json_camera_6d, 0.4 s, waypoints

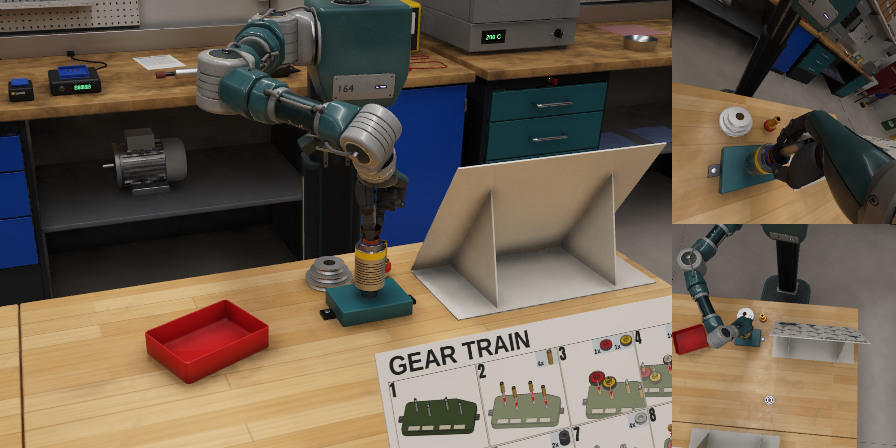R 60 5 1365, 0 91 41, 23 -40 89, 29, tips 13 24 124, 23 69 126, 7 68 125, -10 42 56, -22 41 51. Base. Camera 1583, 1 -91 -41
{"arm": {"position": [0.060, 0.005, 1.365], "rotation": [-0.974, -0.096, 0.205, 0.227, -0.401, 0.888], "gripper": 0.029, "thumb": [0.013, 0.024, 0.124], "index": [0.023, 0.069, 0.126], "middle": [0.007, 0.068, 0.125], "ring": [-0.010, 0.042, 0.056], "little": [-0.022, 0.041, 0.051]}, "base": [0.000, 0.000, 0.000]}

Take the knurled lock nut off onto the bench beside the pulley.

{"arm": {"position": [0.057, -0.072, 1.331], "rotation": [-0.805, -0.249, 0.539, 0.594, -0.318, 0.739], "gripper": 0.014, "thumb": [0.015, 0.040, 0.120], "index": [0.022, 0.061, 0.124], "middle": [0.006, 0.062, 0.123], "ring": [-0.011, 0.043, 0.056], "little": [-0.021, 0.041, 0.051]}, "base": [0.000, 0.000, 0.000]}
